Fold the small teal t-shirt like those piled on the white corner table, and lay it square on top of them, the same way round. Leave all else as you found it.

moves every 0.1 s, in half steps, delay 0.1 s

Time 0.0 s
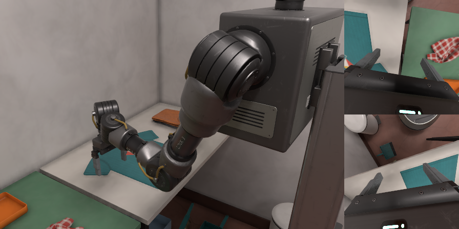C523 R544643539500600500440500420110e590553572 L446647468500600500440500420110e499612417

hold
R496498511500502500500
R489496525503506501500e498480505
R480492544503510503500e499470507
R475488555506514504500e501474506
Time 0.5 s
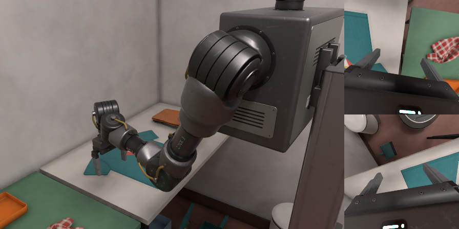C523 R544643541500600500439500421110e590552572 L446647468500600500440500420110e499612417

R470486569507518506500e504480505
R465484577508520507500
R462484585508522507500
R461482592510522507500
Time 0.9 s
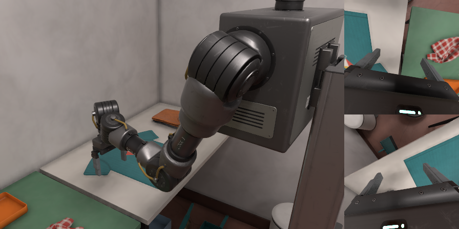C523 R537641555496600505429501429110e590548573 L446647468500600500440500420110e499612417

R457480599510524507500
R456480601510524507500
R455480599510524507500
R456480597512524508500
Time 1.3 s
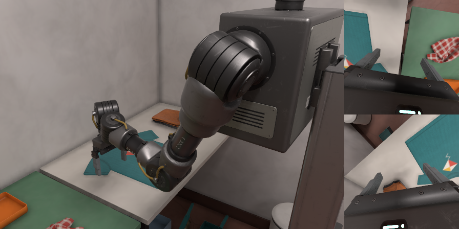C523 R529637574493599511419501441110e589545573 L446647468500600500440500420110e499612417

R458480596512524508500
R460482591510522507500
R465484582509520505500
R468486574509518505500
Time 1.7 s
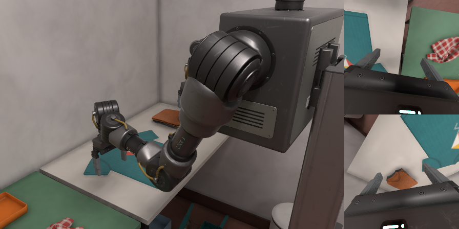C523 R521634591491598518411501454110e584544573 L446647468500600500440500420110e499612417

R472488563507516506500
R476488553506514504500
R485492535
R492494517503504503500
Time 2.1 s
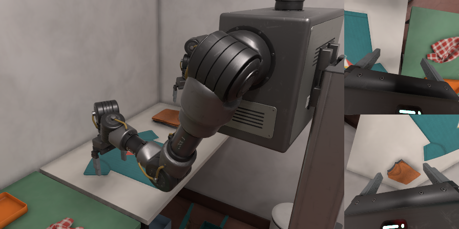C523 R516631603491597523407500463110e578544571 L446647468500600500440500420110e499612417

hold
hold
hold
hold
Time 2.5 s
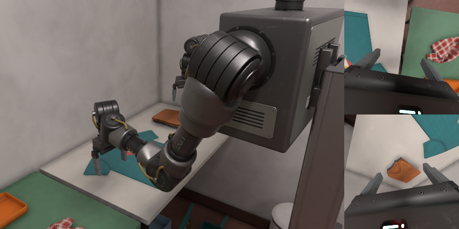C523 R516631604490597524407499464110e577544571 L446647468500600500440500420110e499612417

hold
hold
R500500500
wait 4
L498498505501498502500
L494496516502496505500
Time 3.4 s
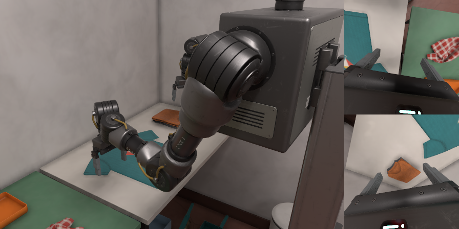C523 R516631604490597524407499464110e577544571 L446647468500600500440500420110e499612417

L491492528505492511500
L489488538507490516500
L487486550509486520500
L488484560514484520500
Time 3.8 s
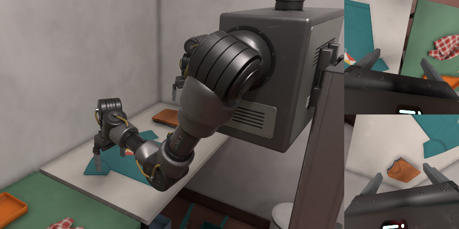C523 R516631604490597524407499464110e577544571 L445645474492600503444498417110e497612417

L489486569517482523500
L494486575521482523500
L500488581524480524500
L509494584529480520500e463484497
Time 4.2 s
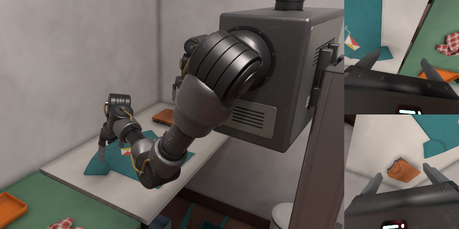C523 R516631604490597524407499464110e577544571 L443643487476596512455500411110e492610415

L517502582532480518500e460482494
L528512577534482513500e458484490
L535524568535484508500e456484485
L542532560537486503500e455482483
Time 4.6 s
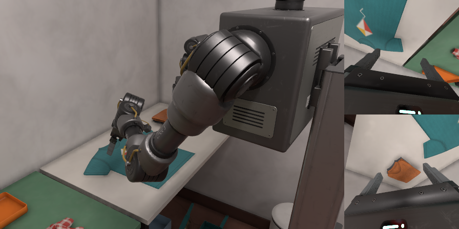C523 R516631604490597524407499464110e577544571 L446644502463589526466513407110e484607414

L537518558540498502500e440472479
L532466567546528505500e413452473
L537410567547562512500e385426464
L559388543539584513500e373404457
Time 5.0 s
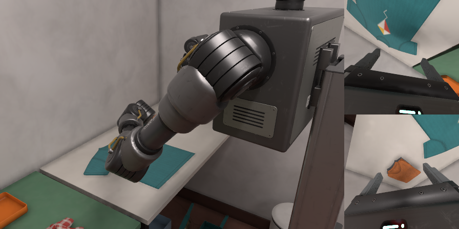C523 R516631604490597524407499464110e577544571 L453642514462578551460536416110e473602411

L584410492523592507500e376392449
L612448443504592498500e391386453
L647486413485588496500e417392481
L672522400469578499500e452408526
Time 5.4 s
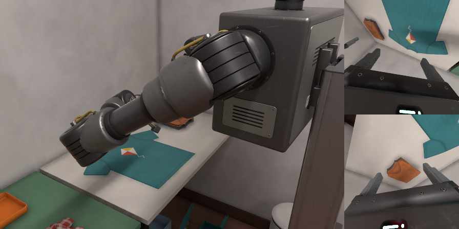C523 R516631604490597524407500464110e577544571 L466628514491568573424542451110e450583402

L671544387459570507500e477420556
L638552374454560514500e488424567
L596552358452554520500e495426566
L552548349453546521500e498430558
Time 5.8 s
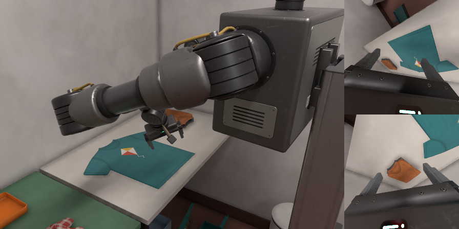C523 R516631604490597524407499464110e577544571 L498636491519585549406530484110e444567409

L518542347456540524500e499432551
L494532356459534525500e501436546
L477520372462528524500e502442539
L468512390466522522500e504450533
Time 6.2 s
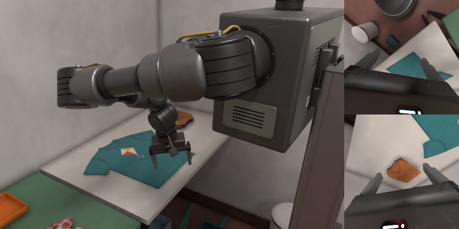C523 R516631604490597524407500464110e577544571 L502643463513597521401513502110e443555418

L465506408472518521500e504458529
L467500427477514517500e506468524
L474498448484510514500e504476518
L483498468490506507500e502484510
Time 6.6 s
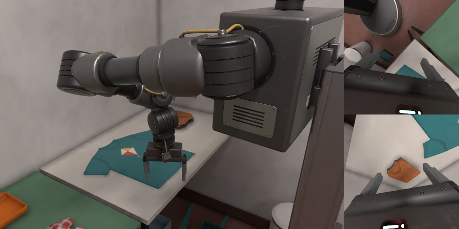C523 R516631604490597524407499464110e577544571 L495644447503600503401502510110e444547423

hold
hold
hold
L500500500
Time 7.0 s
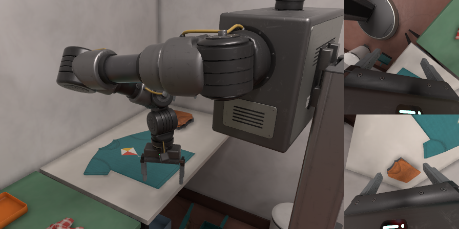C523 R516631604490597524407500464110e577544571 L494644444500600500401500512110e444545424

hold
R498500495499500498460 L503498501501506502460
R493500490499498498460 L508496503501514502460
R486500484499498498460 L511496506500524500460
R485500481497498499460 L512496508500528500460
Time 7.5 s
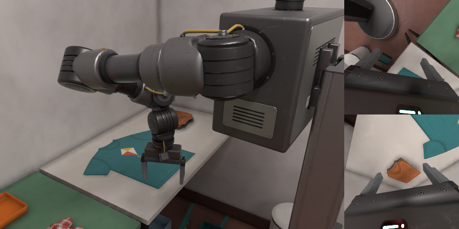C523 R515631604491597524407500464110e576544571 L494644444500600500401500514110e445545425

R482500475497498499466 L515494509500530500465
R481500472497496499500 L516494510500532500500
R478500471497496499500 L516494510500534500500
R477500469497496499500e475492494 L516494510500536500500
